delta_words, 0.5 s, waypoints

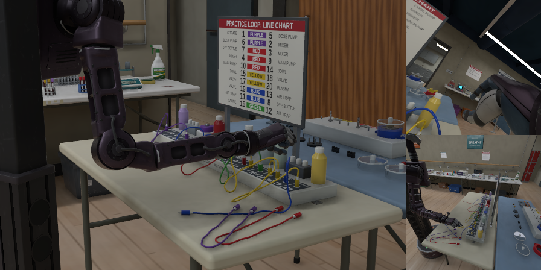R 220 345 1374, 67 59 46, 65 -76 3, 14, tips 13 21 104, 13 58 105, 5 36 62, -8 34 55, -18 33 50. Base. Camera 526, 0 22 97, 100 0 0

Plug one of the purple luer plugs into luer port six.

R left 7 down 16 away 2 tipnear 22 ccw 18 tipright 22 open 1t500500500m500500500r500500499l501500499 B500500500
